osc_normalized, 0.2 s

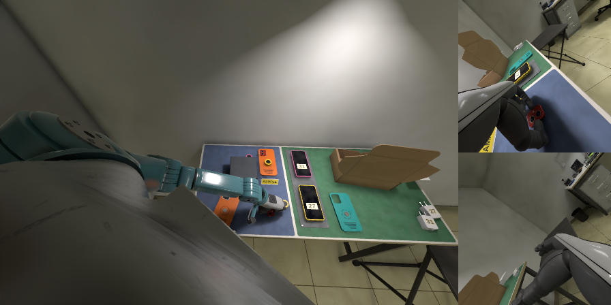R 202 -508 104, 81 57 11, 58 -81 -11, 96, tips 15 -12 123, 21 106 124, 4 106 125. L 385 96 -4, 0 0 -100, -74 67 0, 14, tips 17 -26 106, 17 -66 107, 6 -44 67. Base. Head 42 52. Camera 79 50 729, 46 41 -79, 67 -74 0

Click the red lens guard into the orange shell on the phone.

[0.000, 0.000, 0.000, 0.000, 0.000, 0.000, -1.00, 0.000, 0.000, 0.000, 0.000, 0.000, 0.000, 0.000, 0.000, 0.000, 0.000, 0.000, 0.000, 0.000, 0.000, 0.000, 1.00, 0.000, 0.000, 0.000, 0.000, 0.000, 0.000, 0.000, 0.000, -0.011, 0.000, 0.000, 0.000, 0.000, 0.000]
